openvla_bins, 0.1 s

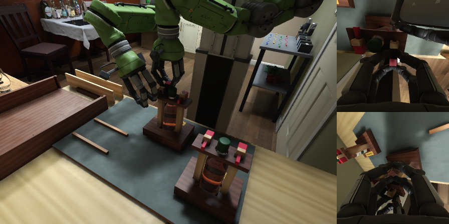R -61 -37 545, 45 85 28, -54 0 84, 0, tips 18 -7 146, 18 6 146, -18 7 145, -18 -6 146. L -1 -94 589, 0 78 63, -88 -30 36, 1, tips 18 10 146, 18 -7 146, -18 -5 145, -18 5 145. Base. Camera 1281, 6 -81 -59

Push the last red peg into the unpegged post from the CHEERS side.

128 129 128 127 129 128 1 128 128 128 128 128 128 128 128 128 128 128 128 128 126 127 128 128 128 1 128 131 129 128 123 130 128 124 130 128 132 130 128 128 128
